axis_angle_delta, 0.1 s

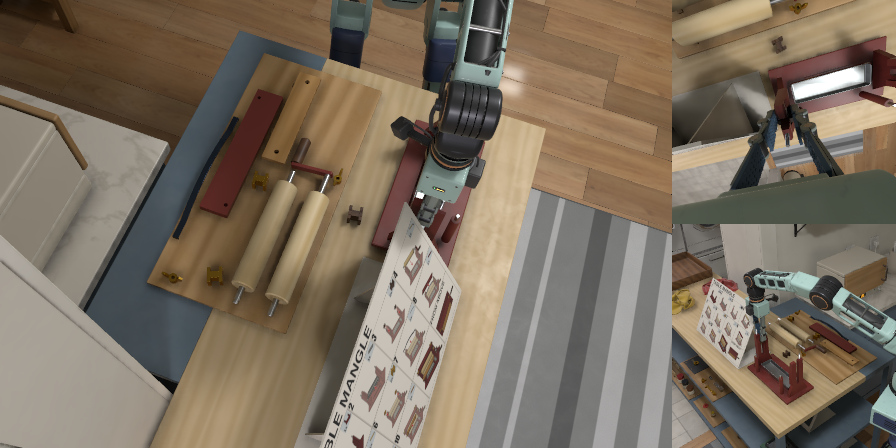R 697 30 176, 0 0 -100, -97 26 0, 26. Base. Camera 1169 -136 1108, -42 2 -91, -8 100 5

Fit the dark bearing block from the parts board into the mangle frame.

position: 0.0 -0.1 -2.9; rotation: -0.94 -0.32 -0.10 0.2; gripper: 1.5
base: 0.0 0.0 0.0
